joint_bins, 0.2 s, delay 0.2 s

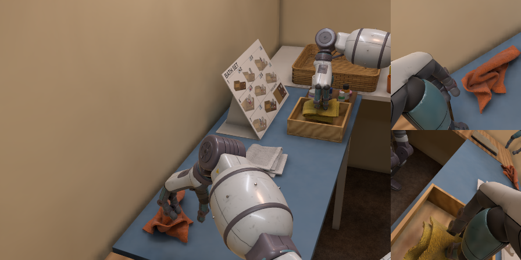R joints 29 63 -1 82 99 -97 -91, 538 -605 895, -1 -1 -100, 3 100 -1, 8, tips 22 36 154, 34 64 155, 6 66 155. L joints 71 45 -56 106 37 -77 51, 759 193 940, 0 0 -100, -100 0 0, 52, tips 21 -22 153, 30 -94 155, 6 -94 155. Torso joints 499. Camera 343 943 1693, 38 -77 -50, -91 -40 -8

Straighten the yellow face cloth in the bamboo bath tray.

128 127 127 127 127 129 126 0 128 128 128 128 128 128 128 128 128 128 128 128 128 128 128 128 111 128 128 128 128 128 128 128 128 128 128
